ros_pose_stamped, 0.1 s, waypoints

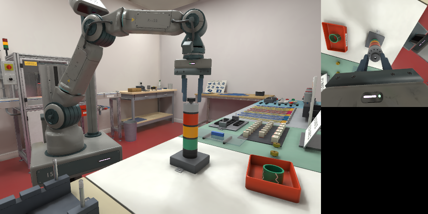R 510 323 227, -1 0 -100, -78 -62 1, 36. Camera 903 -82 286, -80 57 -16, 58 81 -1
pose: {position: {x: 0.5098, y: 0.3228, z: 0.2268}, orientation: {x: 0.901, y: -0.433, z: -0.003, w: 0.004}}
gripper: {position: 0.0356}

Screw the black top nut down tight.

pose: {position: {x: 0.5097, y: 0.3221, z: 0.2266}, orientation: {x: 0.995, y: -0.101, z: -0.004, w: 0.002}}
